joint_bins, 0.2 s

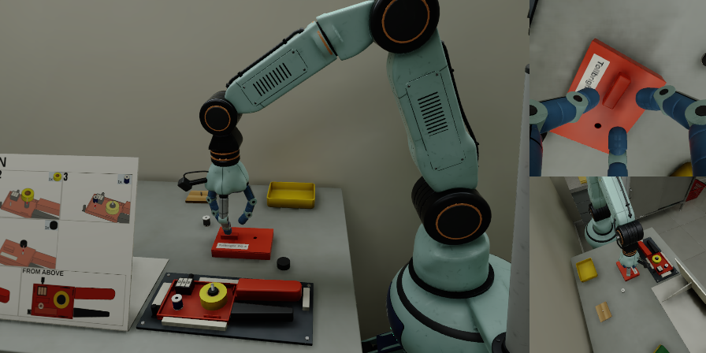R joints 0 5 108 0 56 90, 415 1 65, 1 0 -100, 1 -100 0, 37, tips 0 -27 147, 23 13 146, -23 13 146. Torso joints 143. Camera 237 656 508, 13 -89 -44, -99 -13 -3

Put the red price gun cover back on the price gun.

128 130 130 128 124 128 67 128 128 128 128 128 128 128 128 128 128
